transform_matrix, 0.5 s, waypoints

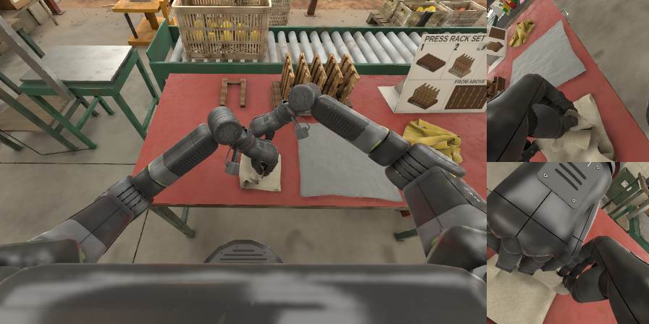R 452 -57 893, 0 0 -100, -2 100 0, 0, tips 12 49 120, 22 56 125, 3 58 126, -13 51 122, -28 53 109. L 355 -60 895, 0 0 -100, -2 100 0, 0, tips 16 -42 125, 22 -55 127, 4 -49 126, -13 -47 122, -27 -49 109. Base. Head 0 57. Camera 68 -1 1415, 53 0 -85, 0 -100 0
right matrix: -1.000 -0.021 -0.003 0.452 -0.021 1.000 -0.002 -0.057 0.003 -0.002 -1.000 0.893; gripper: 0.000; thumb: 0.012 0.049 0.120; index: 0.022 0.056 0.125; middle: 0.003 0.058 0.126; ring: -0.013 0.051 0.122; little: -0.028 0.053 0.109
left matrix: -1.000 -0.015 -0.002 0.355 -0.015 1.000 0.001 -0.060 0.002 0.001 -1.000 0.895; gripper: 0.000; thumb: 0.016 -0.042 0.125; index: 0.022 -0.055 0.127; middle: 0.004 -0.049 0.126; ring: -0.013 -0.047 0.122; little: -0.027 -0.049 0.109
base: 0.000 0.000 0.000
head: 0.001 1.002

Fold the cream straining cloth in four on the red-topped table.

right matrix: -1.000 -0.021 0.004 0.453 -0.021 1.000 0.005 -0.053 -0.004 0.005 -1.000 0.901; thumb: 0.020 0.079 0.101; index: 0.019 0.034 0.114; middle: 0.005 0.044 0.119; ring: -0.013 0.052 0.122
left matrix: -1.000 -0.025 -0.003 0.354 -0.025 1.000 0.002 -0.054 0.003 0.002 -1.000 0.902; thumb: 0.022 -0.086 0.096; index: 0.019 -0.026 0.112; middle: 0.006 -0.036 0.118
head: 0.004 1.001
